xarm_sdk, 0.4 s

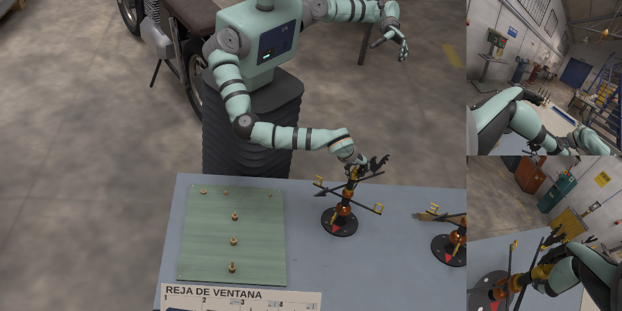R 577 -114 999, 0 -2 -100, 46 89 -2, 18, tips 11 25 104, 20 56 105, 6 56 104. L 452 118 1322, 13 -94 -31, -99 -13 -3, 81, tips 13 10 103, 18 -89 104, 3 -89 105. Base. Camera 1112 -1195 2124, -52 51 -68, 67 74 4
right.set_servo_cartesian([577.4, -113.9, 999.4, -179.1, 0.2, 152.4])
right.set_gripper_position(194)
right.move_thumb(11.4, 24.9, 103.6)
right.move_index(19.8, 56.2, 104.7)
right.move_middle(5.6, 55.7, 104.4)
left.set_servo_cartesian([451.9, 117.9, 1322.0, -175.0, -72.1, -87.3])
left.set_gripper_position(850)
left.move_thumb(12.7, 10.3, 103.3)
left.move_index(17.8, -89.0, 104.3)
left.move_middle(3.4, -89.5, 105.3)
base.move(0.0, 0.0, 0.0)

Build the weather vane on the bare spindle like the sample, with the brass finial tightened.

right.set_servo_cartesian([576.7, -112.9, 1000.0, -180.0, 0.2, 101.6])
right.set_gripper_position(36)
right.move_thumb(15.7, 47.7, 94.8)
right.move_index(17.9, 43.0, 100.7)
right.move_middle(4.6, 43.3, 99.4)
left.set_servo_cartesian([451.9, 118.6, 1321.8, -174.8, -72.0, -87.5])
base.move(0.1, 0.1, 0.0)
